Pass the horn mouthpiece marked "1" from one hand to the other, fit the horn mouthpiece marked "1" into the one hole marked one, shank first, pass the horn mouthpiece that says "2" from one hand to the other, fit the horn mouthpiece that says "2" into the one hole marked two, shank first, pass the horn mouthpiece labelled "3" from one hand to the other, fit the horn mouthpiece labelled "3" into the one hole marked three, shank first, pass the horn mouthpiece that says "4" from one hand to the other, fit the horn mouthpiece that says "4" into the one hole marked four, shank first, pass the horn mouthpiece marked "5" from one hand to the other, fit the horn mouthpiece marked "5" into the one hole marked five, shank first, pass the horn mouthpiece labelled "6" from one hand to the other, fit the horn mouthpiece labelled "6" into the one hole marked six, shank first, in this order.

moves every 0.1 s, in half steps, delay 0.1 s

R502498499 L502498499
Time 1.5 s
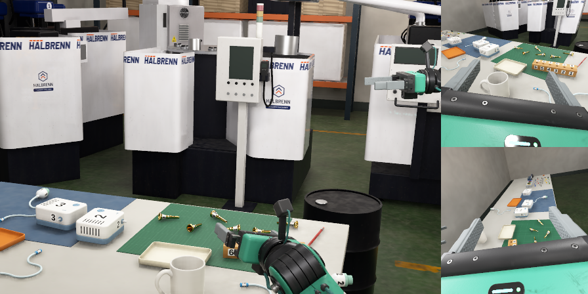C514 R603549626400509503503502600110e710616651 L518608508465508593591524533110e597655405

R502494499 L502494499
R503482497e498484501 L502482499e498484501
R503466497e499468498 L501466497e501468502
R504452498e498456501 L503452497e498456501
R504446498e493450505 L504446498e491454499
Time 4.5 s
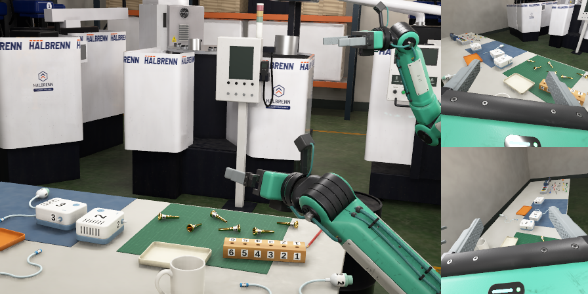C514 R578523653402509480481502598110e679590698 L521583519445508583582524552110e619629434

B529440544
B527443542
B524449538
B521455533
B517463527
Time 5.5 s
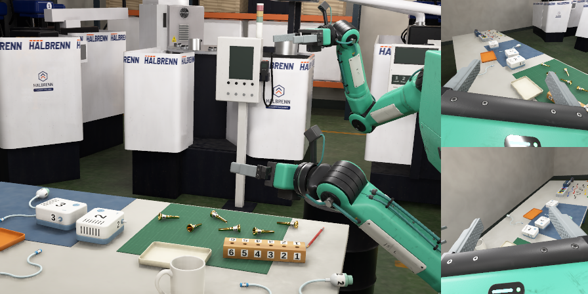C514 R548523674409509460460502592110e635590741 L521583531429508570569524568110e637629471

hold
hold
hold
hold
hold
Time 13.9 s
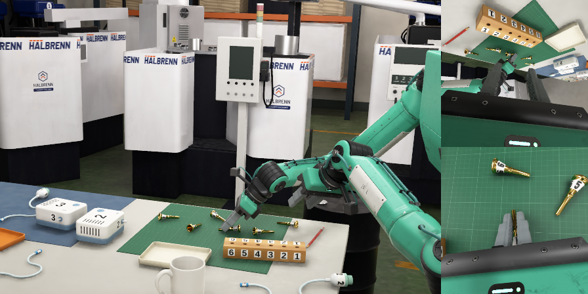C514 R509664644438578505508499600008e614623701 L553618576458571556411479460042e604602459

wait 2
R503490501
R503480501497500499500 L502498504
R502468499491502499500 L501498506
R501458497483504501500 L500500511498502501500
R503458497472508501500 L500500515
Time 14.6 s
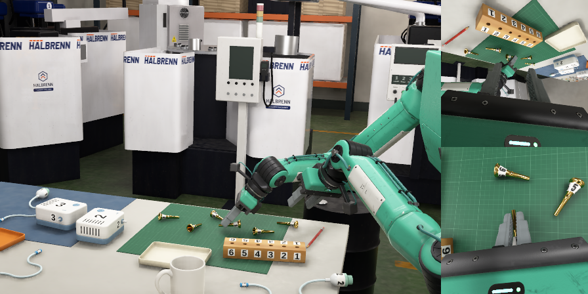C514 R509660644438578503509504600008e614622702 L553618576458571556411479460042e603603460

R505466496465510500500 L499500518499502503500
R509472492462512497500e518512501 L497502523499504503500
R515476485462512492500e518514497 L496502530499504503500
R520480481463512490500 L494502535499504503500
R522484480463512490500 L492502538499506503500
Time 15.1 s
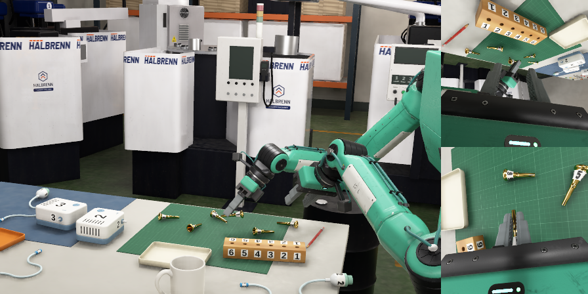C514 R511652641440578484520534592008e618623704 L552619583458571557410477463042e599606465

R525484478464510487500 L491504541499506503500
R525484478465510485500 L493504540499506503500
R525486478467510484500 L493504540498506505500
R525486478468510481500 L493504540498506505500
R528488479471512478500 L493504540499506503500
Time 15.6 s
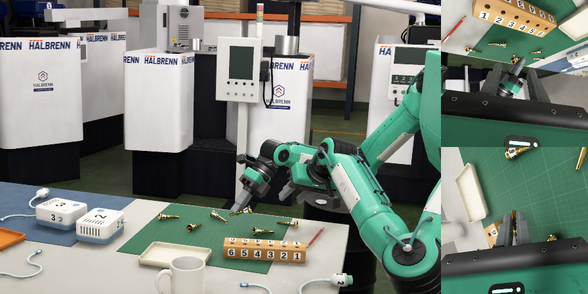C514 R517648636448577464535558574008e622626703 L549620593459570558409473468042e593610475

R528488479472512475500 L491502541499506503500
R528488479471510473500e500512480 L491504541500506504500
R526486480473510472500 L493504540500506504500
R528488479477510471500 L492504538497506503500
R528488479478510468500 L493504540497506503500
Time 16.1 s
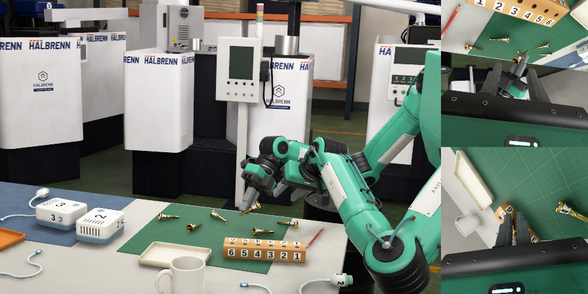C514 R524645630462577449557563553008e623629700 L546622604461570560408471474042e588613485

R528488479479510467500 L491506539500506504500
R530488478483510466500 L492506536500506504500
R530486478485510465500 L493506534
R528486479487510464500 L495506528499504503500
R527488482489510465500 L495506519
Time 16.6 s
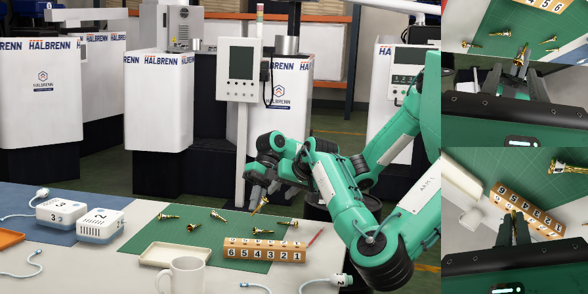C514 R531642625480577439579549536008e622630696 L544624614461570561408468478042e583614494

R526490484493508468500 L495506513
R520492487494506476500 L498506510
R514494492496504485500 L500504504
R507496497
hold
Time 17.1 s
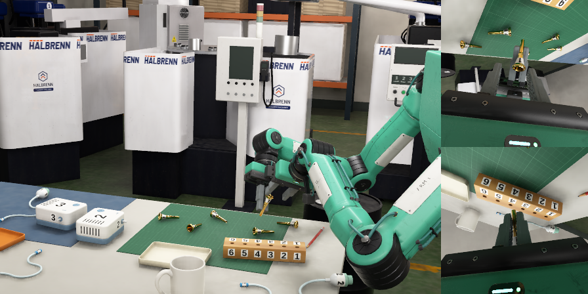C514 R536641622493576436590532528008e619630693 L542626617462570561408467480042e583615497

L502498499
hold
L500498500
L492496501
L485496504
R502498499 L481506512
L485516520498500501500
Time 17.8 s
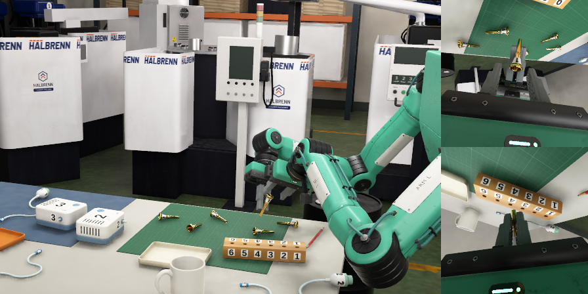C514 R536641621493576436590532529008e619630693 L540625617462569561408467480042e582615498

L490516517
L496510511
hold
L502500499
L502498499500500500460
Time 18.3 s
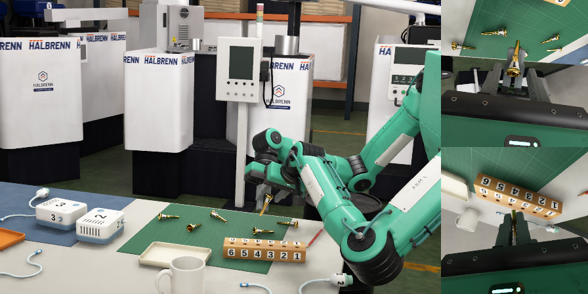C514 R536641621493576436590532529008e619630693 L538629621461570560408467480042e581616501

L502498499500500500460
L502498499500500500460
L499498498500500500476
hold
hold
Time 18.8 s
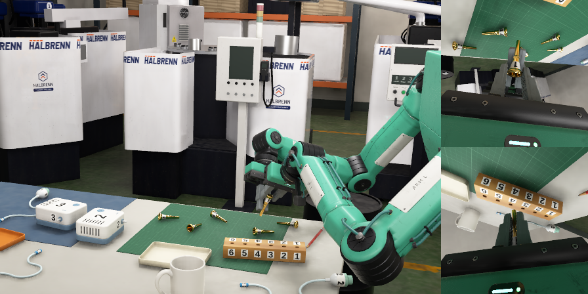C514 R536641621493576436590532528008e619630693 L538629621462570560408467480023e581615501

hold
hold
R504498498500500500522
hold
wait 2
R502492506e498500496
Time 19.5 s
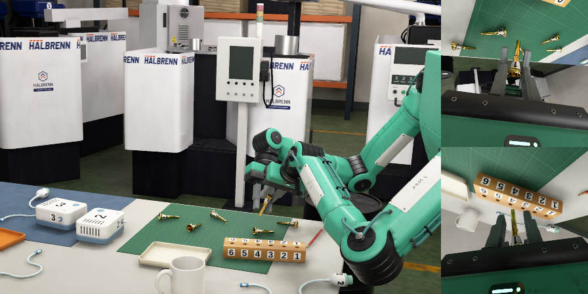C514 R536641621493576436590532528030e619630693 L537629621462570560408467480023e581615501

R504484515
R510482524503498507500 L504498498
R515490529507498521500 L506500498500498500500
R515498530509498531500 L508500494501494497500
R517504530512496534500 L510498489502490495500
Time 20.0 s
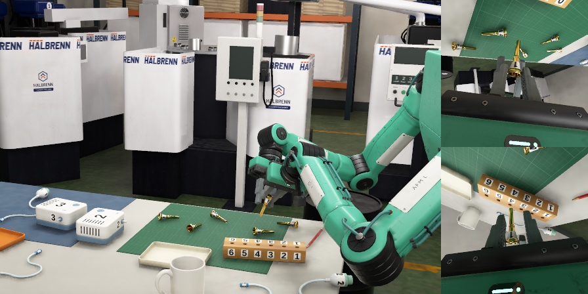C514 R538638627486577438586540530030e622630696 L538629620461570560408467479023e581615501

R517506530515496535500 L513500484501484493500
R516510528518496536500 L515502480501480493500
R519512529521498534500 L516502478502476490500
R521512528524496531500e543500525 L520502476502474488500
R521512528527496528500 L521502473502474488500
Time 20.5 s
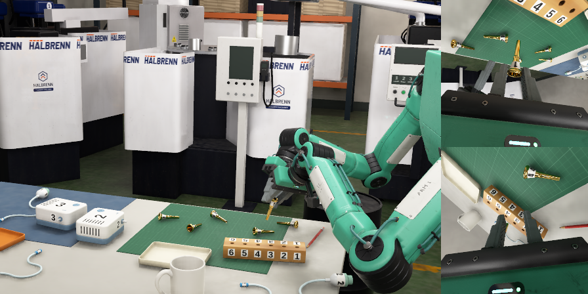C514 R542641635463578450569559542030e635631706 L541629616457572554411475463023e585619500

R518512527531496526500 L523502473502472490500
R519512529532496523500 L520502472504472489500
R521512528533496521500 L521504473504472489500
R522514530534496518500 L521504473504472489500
R522514530536494517500 L521504473504472489500
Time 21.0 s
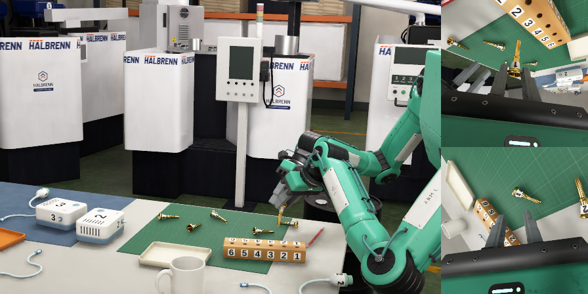C514 R547644643448580471554558561030e644629712 L547631609452575545421485440023e591625500

R522514530538494512500e514494512 L523504473504472489500
R522512530538496508500 L523506473504472489500
R523514527538494503500 L521506473505472491500
R523514529539494500500 L521508473505472491500
R524514531540494498500 L520508476505472491500
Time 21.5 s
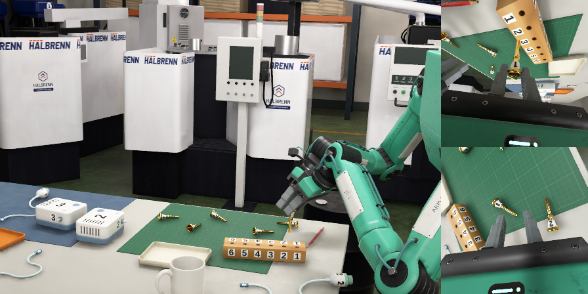C514 R553648651442582495545537581030e648626717 L552632602448578535438495421023e599630501

R523516529540494496500 L519512479503474492500
R521518528538494492500 L514516483503482492500
R518520527535494489500 L509518490503490497500e510504493
R513520520526496489500 L502516495e506500493
R503522512515498494500 L502510499
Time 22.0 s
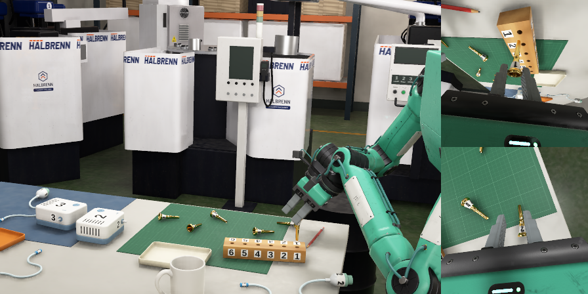C514 R558653659447582520541505591030e644624719 L555637598447580529453500412023e605634501

R498518505 L503504501500500500500
R501510502502500499500
hold
hold
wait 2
R501496497 L503498497
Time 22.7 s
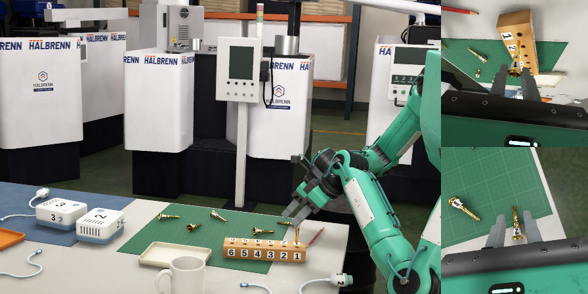C514 R558657660449583523541500591030e644624718 L555638598447580529453500412023e606634501

hold
hold
R501498497
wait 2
R502500499 L501502497
R500504500 L504506498
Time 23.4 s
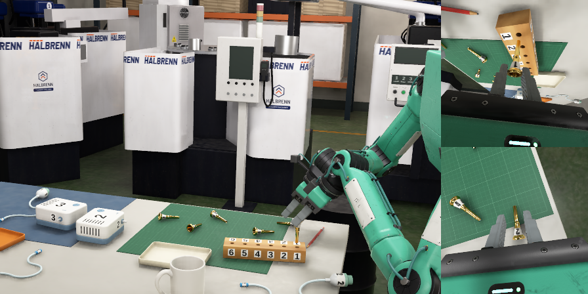C514 R558656660448583523541500591030e643624718 L555638597447580529453500412023e606634501

R498508501 L504508498
R498508501 L504510498502500499500
R498506501 L504510498
R497506499 L504510498
R497508499 L504510498
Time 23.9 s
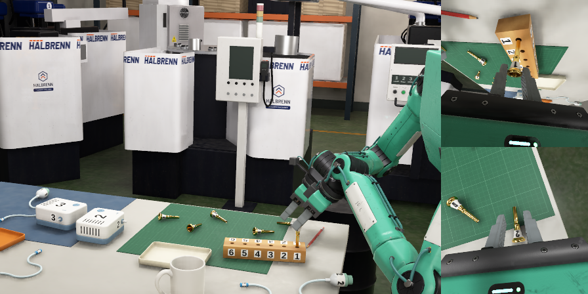C514 R557658660449583523541500591030e643624718 L556641597447580529453501412023e608635500

R498508501 L502510499
R498506501 L502508499
R498506501 L502508499
R498506501 L502510499
R500508500 L502510499
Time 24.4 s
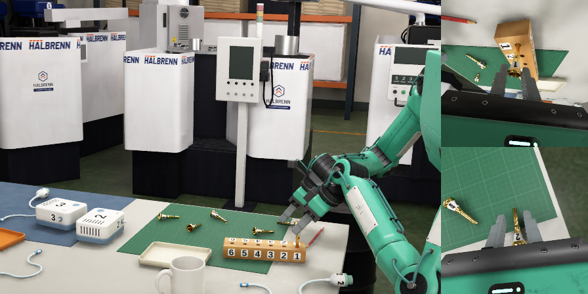C514 R556661660449583523541500591030e643625718 L556644598447580529453501412023e609635499

R500508500 L502510499
R497506499 L504510498
R498506501e504506494 L503510497
R498508501 L501510497
R500506500 L502506499
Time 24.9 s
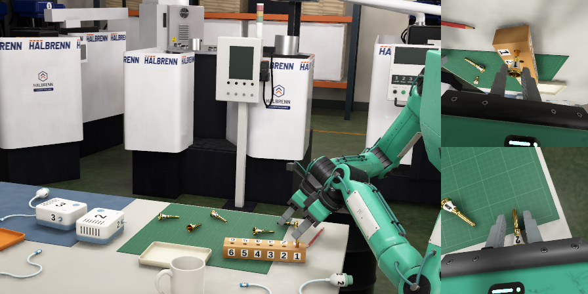C514 R555663661449583523541500591030e644625717 L556647597447580529453501412023e611636498

hold
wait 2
R500498500501500502470
L502500499
R502498499
hold
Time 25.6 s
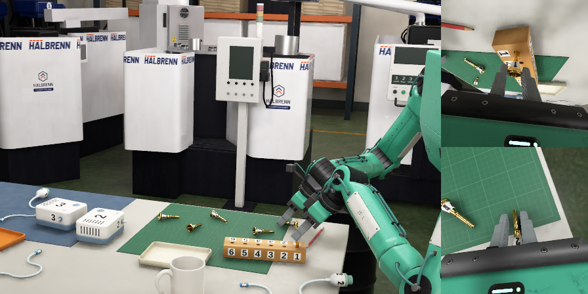C514 R555664661448582523541500591008e644626717 L556648597447580529453501412023e611636498

hold
hold
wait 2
R502490499 L502498499500500500519
R502482499
R501468497493502503500
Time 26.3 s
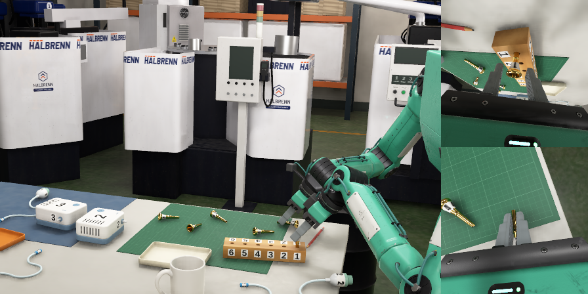C514 R555663661448582523541500591008e644625717 L556648597447580529453501412042e611636498

R501456497485506504500
R502454495475510508500
R499458494470514511500
R499462492465514511500 L502496499
R498464486464514507500 L502492499
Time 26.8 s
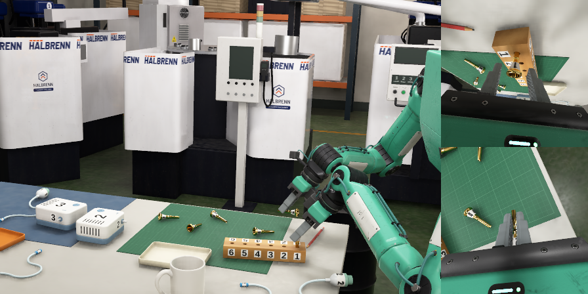C514 R554652660443582509548524584008e648624720 L556647597447580529453501412042e611636498

R496470476463514505500 L503482497
R494476466464512502500 L507474495501502502500
R492482462463512501500e507522475 L507470497501510502500
R492484460464514498500 L506470499501518502500
R493488459463514494500 L503468501502526504500
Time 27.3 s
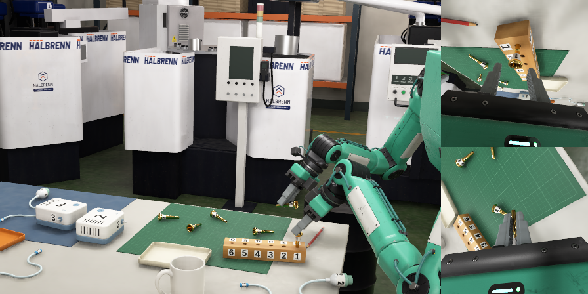C514 R552647652442581491557548567008e650626717 L557642597448579532448501414042e609635498

R493490459464512492500 L498468501503530503500
R493490459465512489500 L494468502503532503500
R493490457464512487500 L491470504503534503500
R493492459465512485500 L488472507503534503500
R495494459468512481500e486524458 L485474506503534503500e466462471
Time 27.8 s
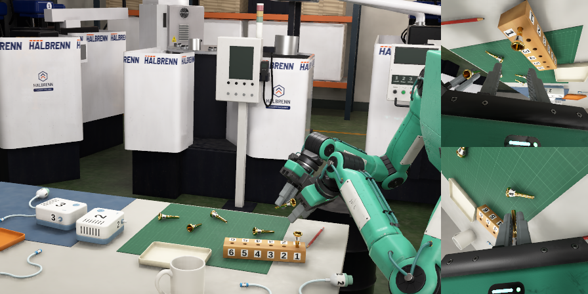C514 R550644642448580471569560541008e649632709 L555634598458577547426501432042e603628490

R496492460470512480500 L485476506503534503500
R495494459469512479500 L485476506503534503500
R494492461470512476500 L483478507505534502500
R496494460474510474500 L483478507505532502500
R496492460477510473500 L483478507505532502500
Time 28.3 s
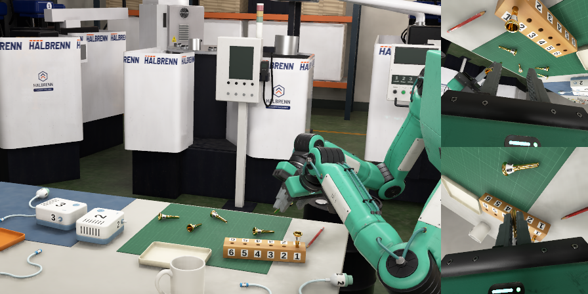C514 R548643631459579454584552516008e645637699 L550628600473575561409501459042e595619485

R496494460477512471500 L483478507504534500500
R497492462478512468500e466510451 L482478508504534500500
R499494461481510467500 L482480508505532502500
R497492462483510466500 L484482509505530502500
R498494464487510464500 L489484509503526501500
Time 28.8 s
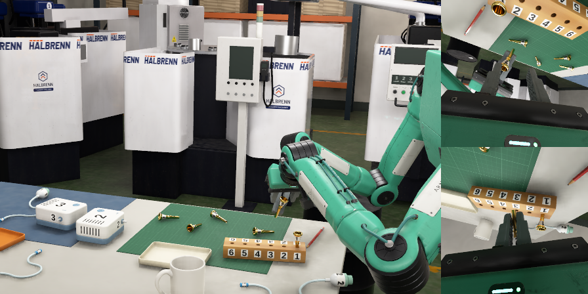C514 R546642620479578441597524497008e634640685 L545623603494571570400501491042e586611484

R498494466490510467500 L491490510503520501500
R500494470492508471500 L493496509503516501500
R499494478493506479500 L498502510
R501496487496504486500 L502506510
R502498495497502493500 L503504507
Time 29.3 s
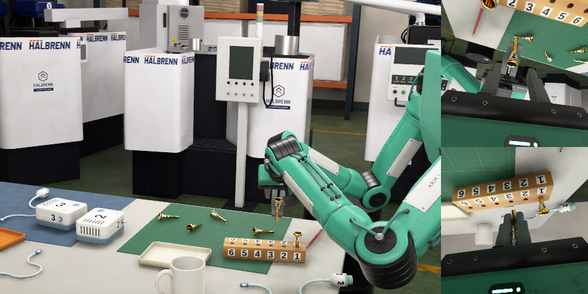C514 R546641613492577437599501489008e627640678 L543623605502570571400501503042e583610487

R502496499
L503498501
hold
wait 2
R503500501
L503498501
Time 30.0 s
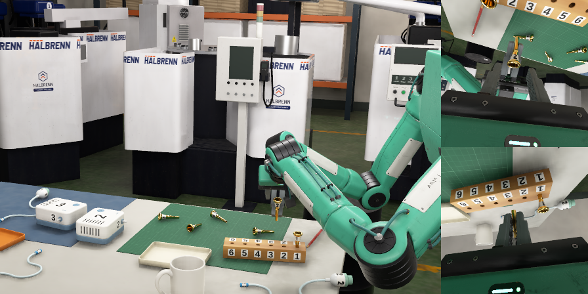C514 R545641613493576436599500489008e627640677 L543623606502570571400501502042e583610487

hold
R503498501
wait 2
L501506508497500499500
L503516516
L502524525
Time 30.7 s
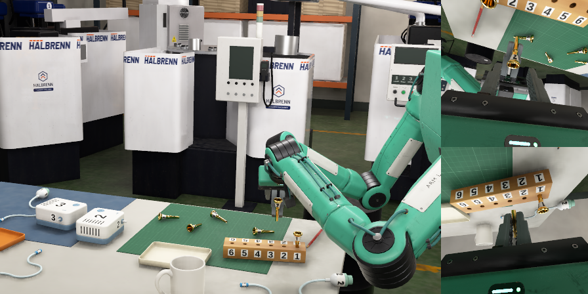C514 R546641613493576436599500489008e627640678 L543624607503571570400501502042e583610488

L502526530498500501500
L503518523
L503510512
L504504505
hold
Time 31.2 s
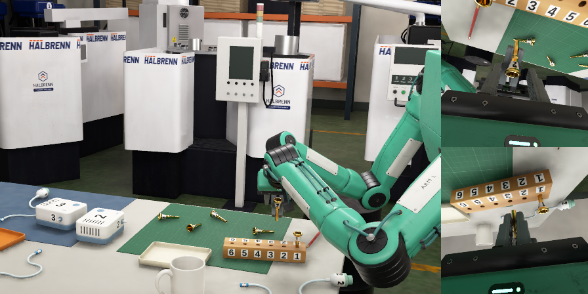C514 R546641613493576436599500489008e627640678 L543629612502572570400501502042e582613493

hold
L502498499500500500460
L502498499500500500460
L502498499500500500460
L500500500
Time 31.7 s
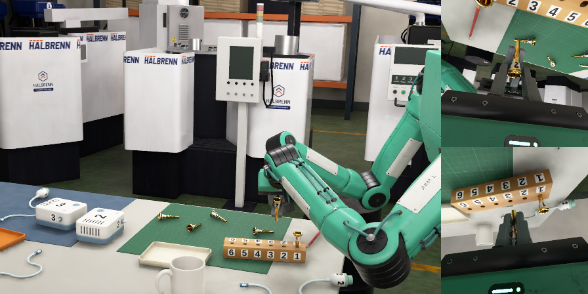C514 R545641613493576436599499489008e627640678 L543629612503572570400501503023e582613493

hold
hold
R503498501501500502523
hold
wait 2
R503496501
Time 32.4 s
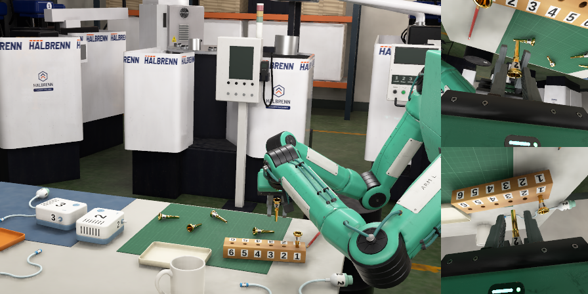C514 R546641613493577436599500489031e627640678 L543629612503572570400501502023e582613493

R504492505
R501486513
R489482524500504500500e490496502 L502494499500496500500
R471482539498512501500 L500492500498490501500
R447490549497522499500 L502492495498482501500
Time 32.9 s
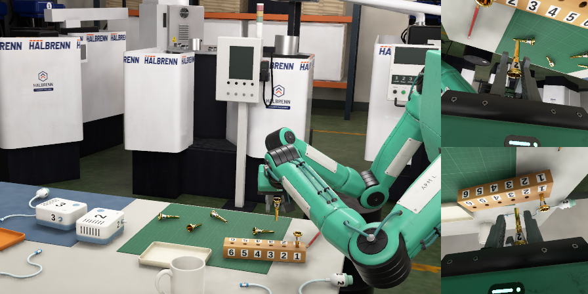C514 R543638618490576436599500485031e626639679 L543629612500572569400501499023e582613493

R429498557497532499500 L504492489497476499500
R416504562498536501500 L508492483497468499500
R410508565499538503500 L508494479496464500500
R408510566499540503500e475490493 L509496476496462500500
R408510564496542502500 L509498476496460500500
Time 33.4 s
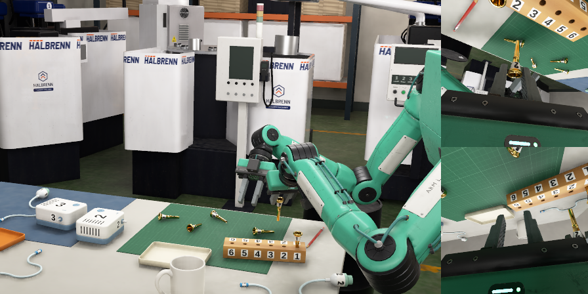C514 R523639633472575440591500458031e621636681 L544627608483574565404501474023e586614490

R408510564496540502500 L509500476496460500500
R408510566499540503500 L509502476495460498500
R409510567499540503500 L510506478495460498500
R407510566499540503500 L510510478497462497500
R407512566499540503500 L508514479497462497500
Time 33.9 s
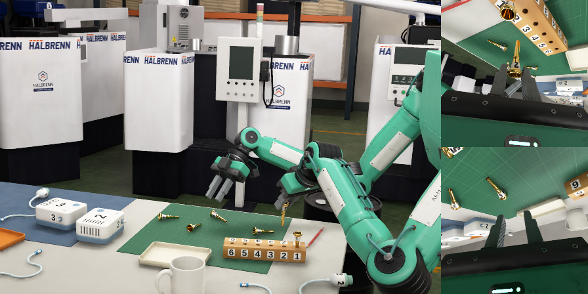C514 R498643650452574452570499428031e613632679 L546629602462577552420501440023e591620490

R410512565500540504500 L505518482497460497500
R415518561500540504500 L503522488497460497500
R423526555501538502500 L501522491497462497500
R442536538501530502500 L502524495497468497500
R462540518501524502500 L503524497497476499500
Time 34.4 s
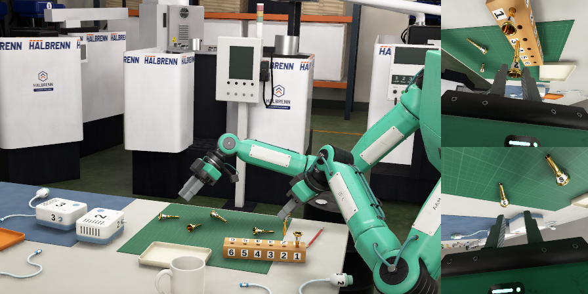C514 R475649666437572471542500409031e602625676 L546634598449579534446501416023e597627496

R483534505501514502500 L503520497
R493520499 L502512499
R499510498 L502506499500500500500
hold
hold
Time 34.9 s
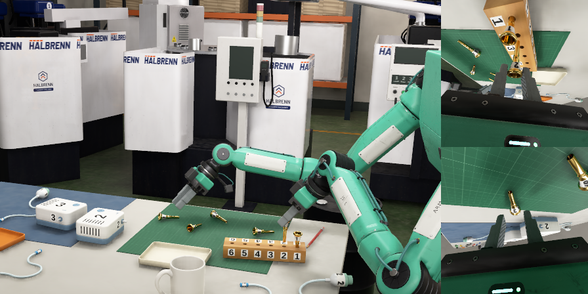C514 R471656667435572476534500406031e599624673 L547638598447579529452500412023e599630499

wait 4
R504496498
hold
hold
R502498499
L502500499
R499502498 L503504501497500499500
R497504499 L501506502
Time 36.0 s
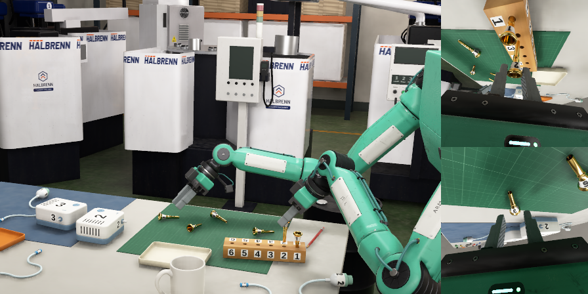C514 R471655667435572476534500406031e600624673 L547638598447579529452500412023e599630499

R497506499 L502508504497500497500
R498508501 L502508504
R499508498 L503508501
R499508498 L502508499
R499506498 L502510499
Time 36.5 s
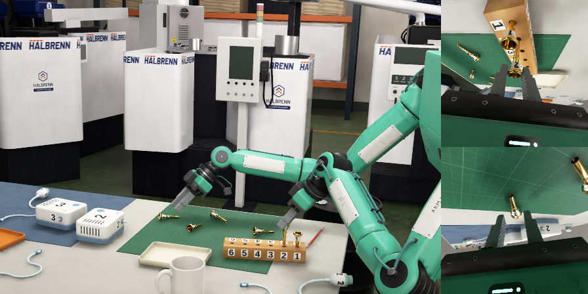C514 R470658667435572476534500406031e599623673 L546641598448581527452499412023e599630500

R497506499 L502510499
R497508499 L502508499
R497508499 L502508499
R500508500 L503508501
R497506499 L503508501
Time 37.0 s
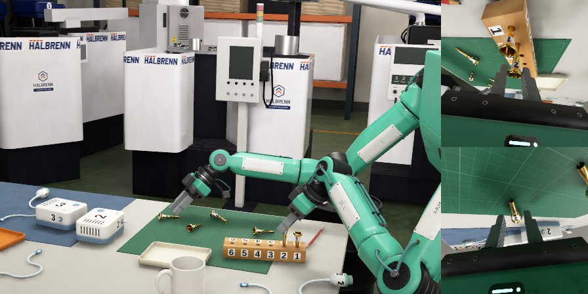C514 R469661667435572476534500406031e598622672 L546644598448581527452499412023e601631500

R497506499 L502508499
R497506497 L502508499
R499506498 L502510499
R499506498 L502510499
R497506499 L502508499
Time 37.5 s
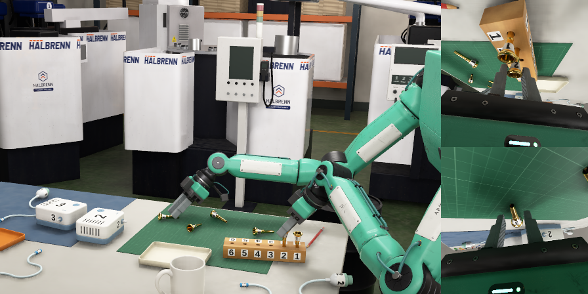C514 R468663666435572476534500406031e596621672 L546647598448581527452499412023e602632499

R497506497 L502506499
L502504499
hold
hold
R502498499499500498469
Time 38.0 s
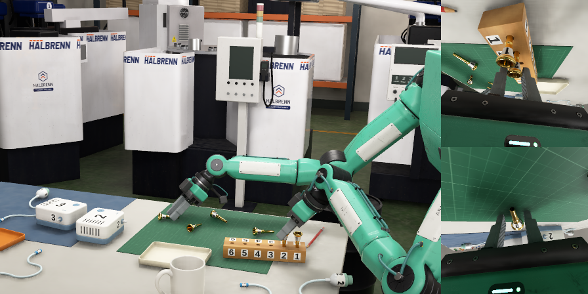C514 R467664666434572476534500406031e596621671 L546648598448581528452499412023e602632499

hold
R502498499
hold
hold
hold
R503498501 L502502499499500498519
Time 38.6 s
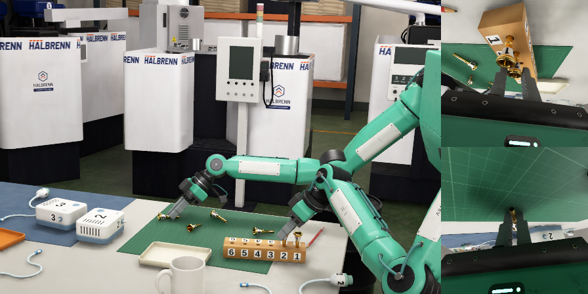C514 R467664666435572476534500406008e595620671 L546648598448581528452499412023e602632499

R503494501
R503490501 L503498501
R502484499
R504476498
R504468498 L502496499
